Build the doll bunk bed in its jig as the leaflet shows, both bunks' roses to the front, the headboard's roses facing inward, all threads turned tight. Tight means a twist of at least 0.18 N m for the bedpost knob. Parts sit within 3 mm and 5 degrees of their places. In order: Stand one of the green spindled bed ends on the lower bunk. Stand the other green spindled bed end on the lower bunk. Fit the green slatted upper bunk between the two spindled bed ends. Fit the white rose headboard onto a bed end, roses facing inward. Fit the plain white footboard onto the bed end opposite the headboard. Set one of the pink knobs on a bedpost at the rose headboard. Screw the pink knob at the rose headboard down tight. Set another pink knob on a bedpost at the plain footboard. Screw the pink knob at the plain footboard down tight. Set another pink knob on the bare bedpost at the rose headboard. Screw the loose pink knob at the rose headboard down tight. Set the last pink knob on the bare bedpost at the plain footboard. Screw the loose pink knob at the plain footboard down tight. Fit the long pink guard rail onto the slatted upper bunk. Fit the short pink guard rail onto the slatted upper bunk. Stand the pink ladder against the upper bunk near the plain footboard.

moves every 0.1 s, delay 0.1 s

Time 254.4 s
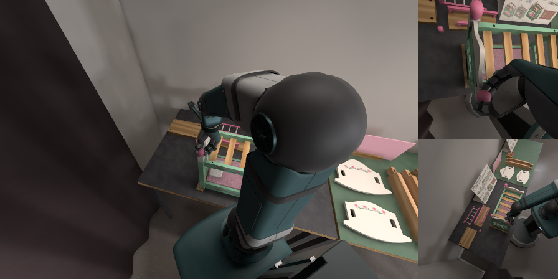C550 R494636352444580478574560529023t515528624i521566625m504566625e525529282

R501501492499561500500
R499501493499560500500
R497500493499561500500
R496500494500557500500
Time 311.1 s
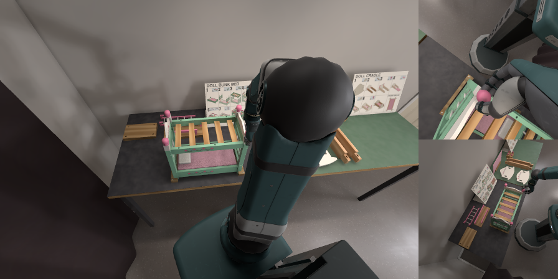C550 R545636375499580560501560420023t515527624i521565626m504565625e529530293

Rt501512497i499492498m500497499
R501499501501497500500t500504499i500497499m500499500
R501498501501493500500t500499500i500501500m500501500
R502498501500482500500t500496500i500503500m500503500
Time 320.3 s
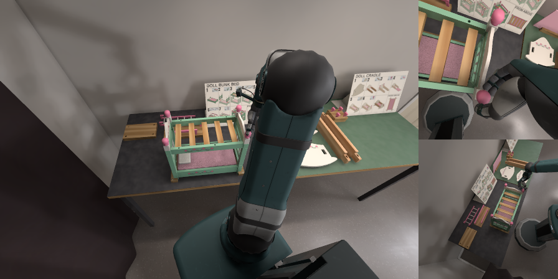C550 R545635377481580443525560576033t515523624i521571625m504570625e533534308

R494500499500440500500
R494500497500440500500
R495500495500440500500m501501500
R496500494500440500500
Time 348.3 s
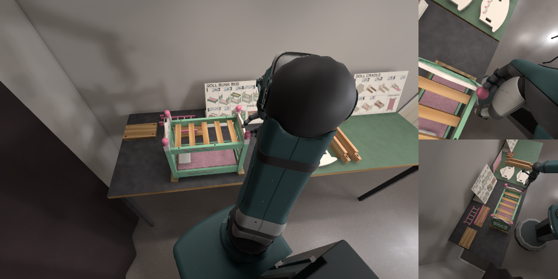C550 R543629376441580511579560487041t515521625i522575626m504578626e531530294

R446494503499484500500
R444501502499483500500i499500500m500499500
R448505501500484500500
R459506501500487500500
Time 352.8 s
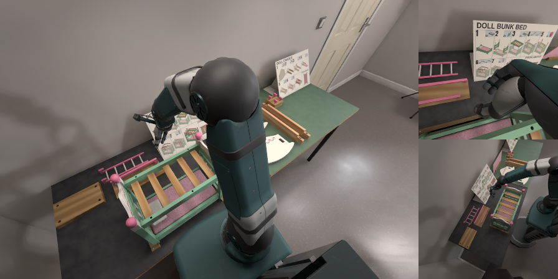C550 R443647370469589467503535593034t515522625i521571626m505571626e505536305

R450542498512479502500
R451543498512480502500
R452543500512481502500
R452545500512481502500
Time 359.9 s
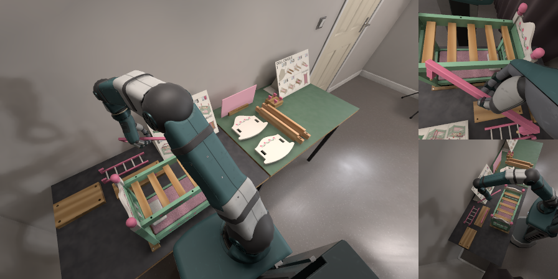C550 R438635367529587540504541409007t515536624i521558626m504558625e482552316

R525489476479474496500
R524492475478476497500
R522498477480479498500
R518504481483484499500
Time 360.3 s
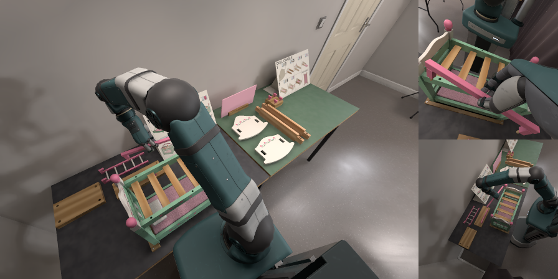C550 R448630356521595523541513410007t515536624i521558626m504558625e485548314

R511510488489490499500
R506513494494495500500
R503510498
hold
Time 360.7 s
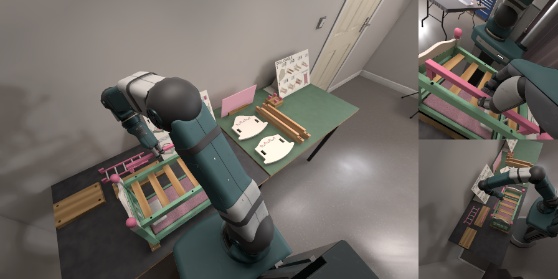C550 R453633350519598509556497417007t515536624i521557626m504558625e486548313

hold
hold
R499502499499500499500
R499505499
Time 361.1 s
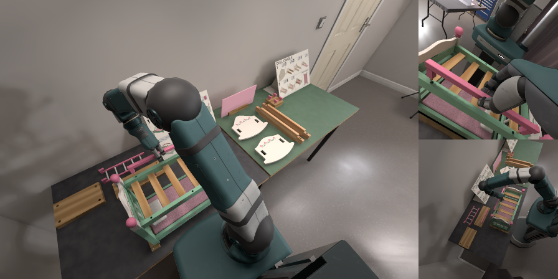C550 R454634350519598509556497417007t515536624i521557626m504558625e486548313

R500505499499500499500
R500504500
R500503500
R500503500
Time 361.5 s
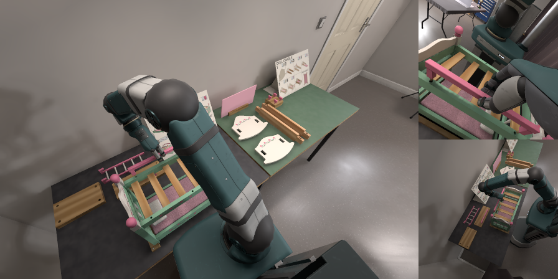C550 R453637350520598508556495417007t515536624i521557626m504558625e485549314

R500503500
R500503500
R500503500
R500504499
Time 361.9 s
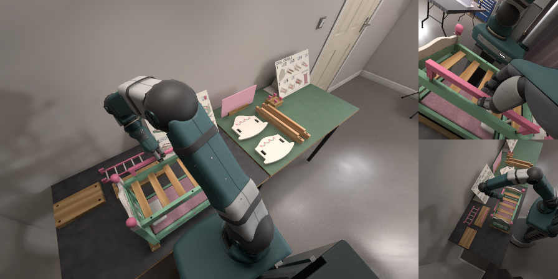C550 R453638350520598508556495417007t515536624i521557626m504558625e484549315

R500504499
R500505499
R500505500
R500505500
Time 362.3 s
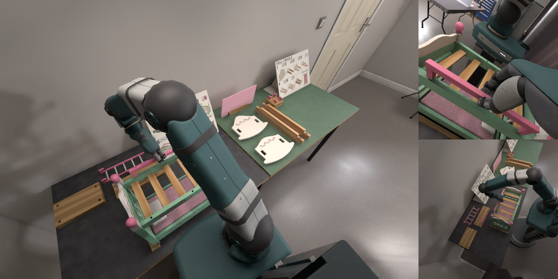C550 R453640349520598508556495417007t515536624i521557626m504558625e484550315

R500504500
R501504500
hold
hold
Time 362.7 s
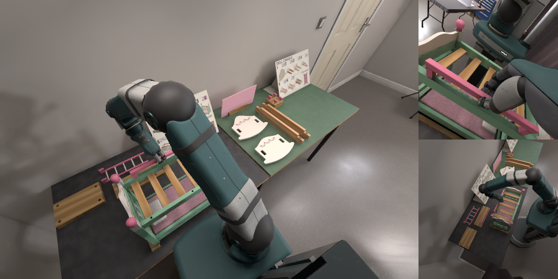C550 R453642349520598508556495417007t515536624i521558626m504558625e483551315

hold
Rt502512497i499491497m500496499
Rt500504499i500497499m500499500
Rt500499500i500501500m500501500
R500501500t500497500i500503500m500503500
Rt500495500i500505500m500505500
Rt500487499i500514499m500513499
Rt500489500i500511500m500510500
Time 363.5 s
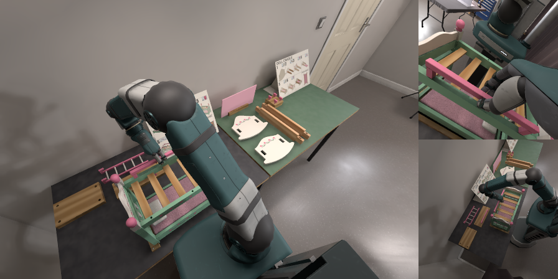C550 R453642349520598508556495417014t515532625i521561626m504561626e483551315

Rt500493500
Ri500501500
hold
hold
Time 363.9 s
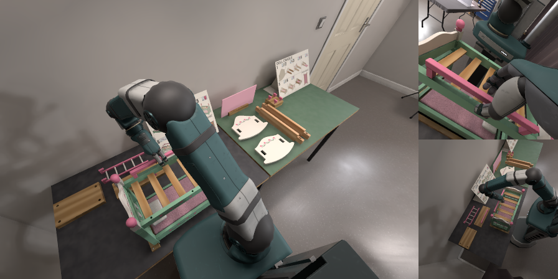C550 R453642349520598508556495417035t515522625i521571625m504571626e483551315

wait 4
R499500499
hold
R500500500500500500500
hold
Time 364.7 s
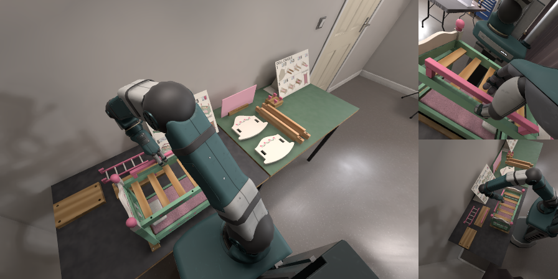C550 R453642349520598508556495418035t515522625i521571625m504571626e483551315

hold
R502487501
R505473505500502500500
R516467515500506501500
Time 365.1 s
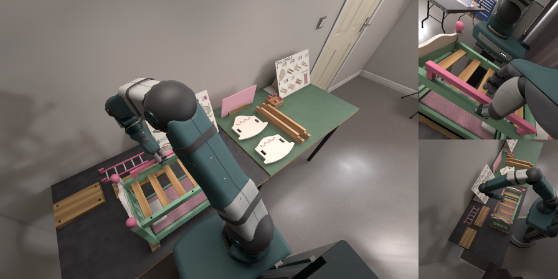C550 R454638350520598508556495417035t515522625i521571625m504571626e484550315

R527469525500510501500
R534473531500512500500
R534477530500513500500
R527483524501510500500
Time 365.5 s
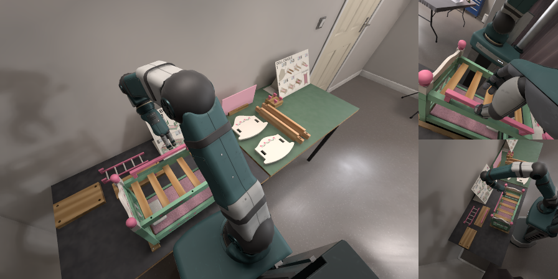C550 R463627358520598506546496411035t515522625i521571625m504571626e492546317

R518489516501507500500
R508495507
R501498502500501499500
hold
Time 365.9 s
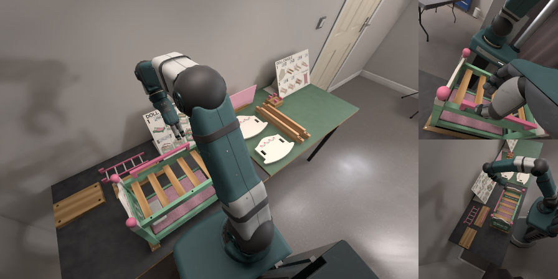C550 R473622366520598504535496407035t515522625i521571625m504571626e497545320

hold
hold
hold
B497500504
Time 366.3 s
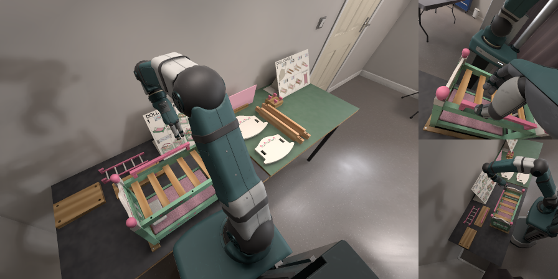C550 R472622366520598504535496406035t515522625i521571625m504571626e497546320

B488500517
B474499535
R500499496 B462498552
B453497563
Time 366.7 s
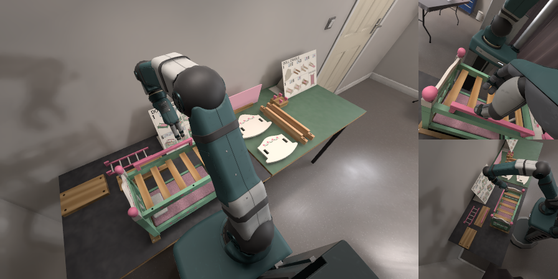C550 R472622366520598503535496406035t515522625i521571625m504571626e497546322

B448497569
B448497568
B451497564
B459498554
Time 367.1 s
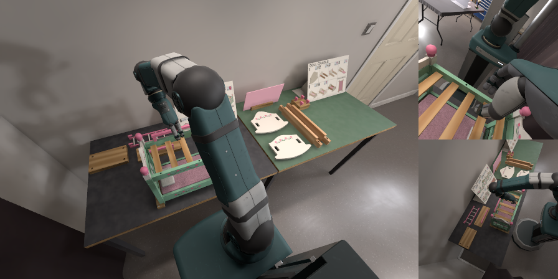C550 R472622366520598504535496407035t515522625i521571625m504571626e497546323

B470499539
B484499521
B499499511
R501501503 B515500514
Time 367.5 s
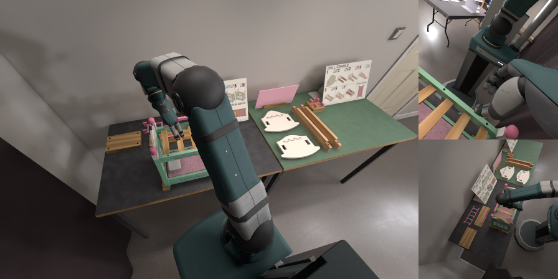C550 R472622366520598504535497407035t515522625i521571625m504571626e497546321

B530500528
B543501543
R498500501 B554502554
B560503562
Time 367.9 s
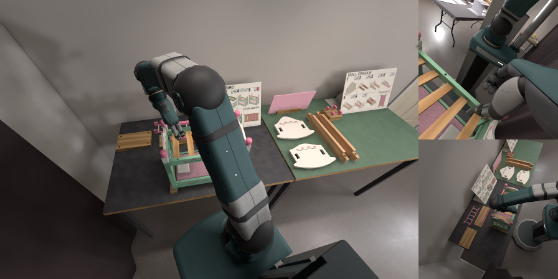C550 R472622366520598504535496407035t515522625i521571625m504571626e499546318

R498500500 B563503564
B561503563
B555503557
B546502548
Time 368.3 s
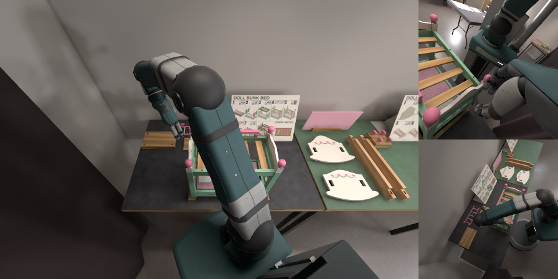C550 R472622366520598504535496407035t515522625i521571625m504571626e499546317

B533501533
R502499499 B518500518
hold
R503499498
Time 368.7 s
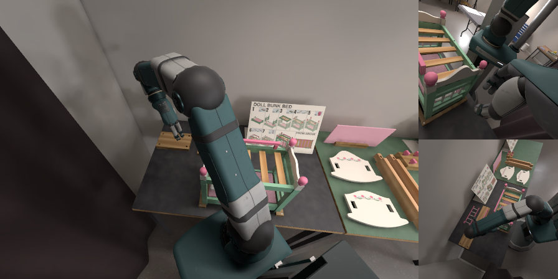C550 R472622366521598504535496407035t515522625i521571625m504571626e497546319

hold
hold
hold
hold
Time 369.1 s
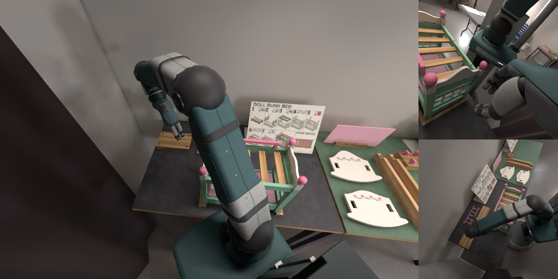C550 R472622366520598504535496407035t515522625i521571625m504571626e497546320

hold
hold
R505508509499502500500
R511516519498505499500
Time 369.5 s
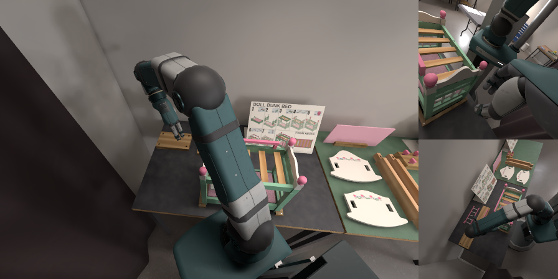C550 R472622366520598504535496406035t515522625i521571625m504571626e497546320

R517526529497507499500
R520532535497508499500
R522535537497509499500
R523538539497509500500
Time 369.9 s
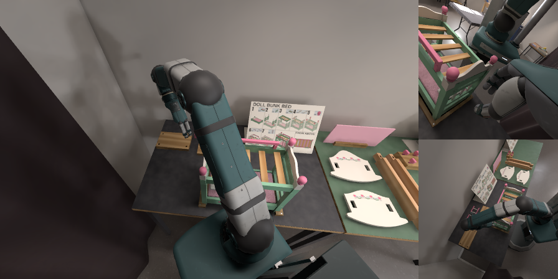C550 R480633378522598497525491404035t515522625i521571625m504571626e497553331

R523540538498508500500
R524543536499508501500
R527545531501508501500
R530546526502508501500
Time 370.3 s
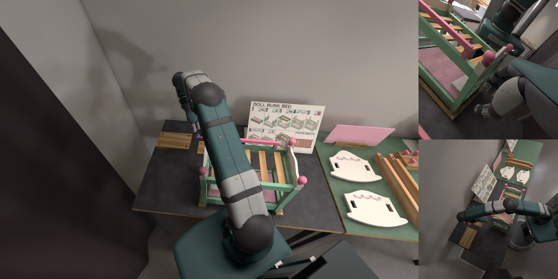C550 R491650394520597491513488402035t515522625i521571625m504571626e500570346

R533547520504509501500
R535547515505509501500
R535548512505509501500
R533548510506509500500
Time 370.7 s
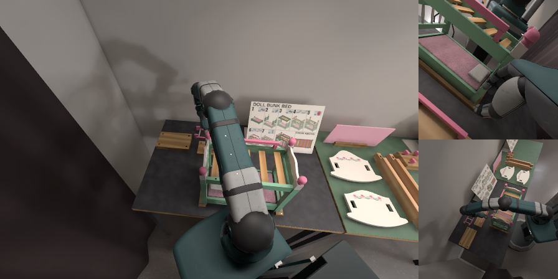C550 R505670402518598492500492400035t515522625i521571625m504571626e508582355

R528548509506508500500
R522544507505506500500
R514536505503504500500
R506526502502502500500
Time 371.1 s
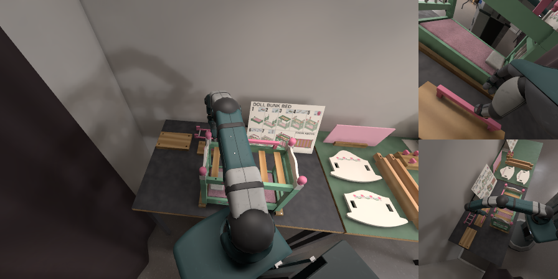C550 R517690405517598497490499401035t515522625i521571625m504571626e516592360

R502514501
hold
hold
hold
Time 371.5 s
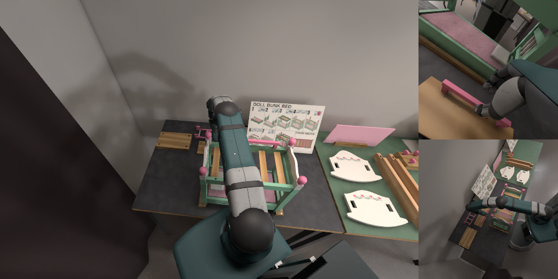C550 R518695406517598498489500401035t515522625i521571625m504571626e517597361

hold
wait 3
R500512500
R499523500
R499526500
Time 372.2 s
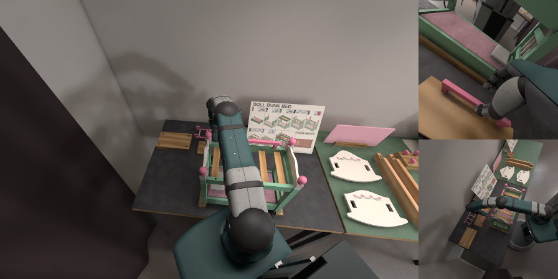C550 R518696406517598498489500401035t515522625i521571625m504571626e517598361

R500519500
R500511500
hold
hold
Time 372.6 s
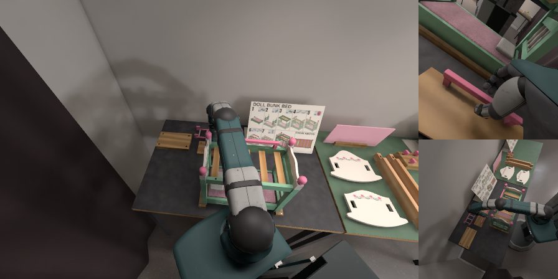C550 R517705406518598498489500401035t515522625i521571625m504571626e516605362

hold
Rt501506500i500496500m500494500
hold
Rt500506500i500495500m500494500
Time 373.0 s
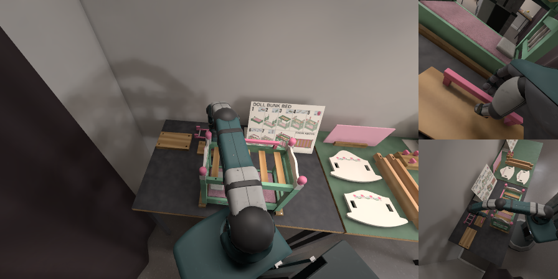C550 R517705406518598498489500401029t515525625i521569625m504568626e516605362

Rt500505500i500495500m500494500
Rt500505500i500495500m500494500
Rt500505500i500495500m500494500
Rt500505500i500495500m500494500
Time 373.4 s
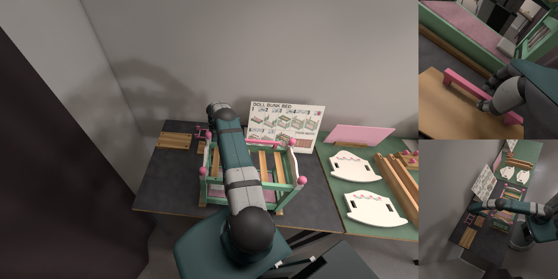C550 R517705406518598498489500401016t515531625i521563625m504560626e516605362

Rt500505500i500495500m500494500
Rt500500499i500495500m500499499
Rt500500499i500495500
Rt500502499i500498500m500497499
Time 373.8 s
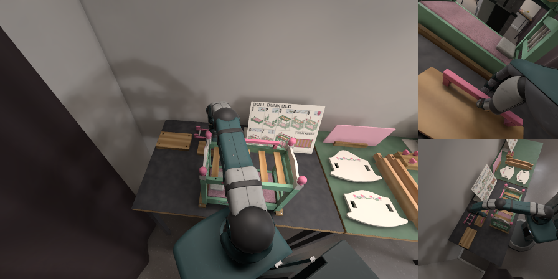C550 R517705406518598498489500401010t515532625i521557626m504558626e516605362

Rt500509498i500498499m500496499
Rt501515496i500495497m500494498
Rt502518495i499492496m500493497
Rt502516495i499491497
